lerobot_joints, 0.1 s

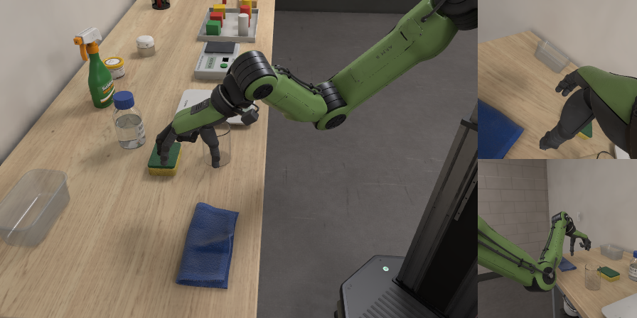R joints 32 27 99 -96 35, 597 -383 1020, 10 -6 -99, 74 -66 12, 87, tips 15 -5 124, 24 98 125, 6 98 125, -10 40 66. Torso joints 737. Camera 928 170 1551, -49 -59 -64, -77 64 -1
{"j1.pos": 32.0, "j2.pos": 26.5, "j3.pos": 99.3, "j4.pos": -95.6, "j5.pos": 35.0, "grip.pos": 91, "thumb_x.pos": 14.7, "thumb_y.pos": -4.6, "thumb_z.pos": 124.3, "index_x.pos": 23.9, "index_y.pos": 97.6, "index_z.pos": 125.3, "middle_x.pos": 6.5, "middle_y.pos": 98.2, "middle_z.pos": 125.2, "ring_x.pos": -9.8, "ring_y.pos": 40.1, "ring_z.pos": 65.9, "t1.pos": 737.0}

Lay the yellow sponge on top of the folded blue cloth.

{"j1.pos": 36.3, "j2.pos": 30.2, "j3.pos": 89.9, "j4.pos": -97.6, "j5.pos": 30.4, "grip.pos": 92, "thumb_x.pos": 14.7, "thumb_y.pos": -5.0, "thumb_z.pos": 124.5, "index_x.pos": 23.9, "index_y.pos": 98.4, "index_z.pos": 125.7, "middle_x.pos": 6.3, "middle_y.pos": 98.1, "middle_z.pos": 125.2, "ring_x.pos": -9.8, "ring_y.pos": 40.0, "ring_z.pos": 66.0, "t1.pos": 737.0}
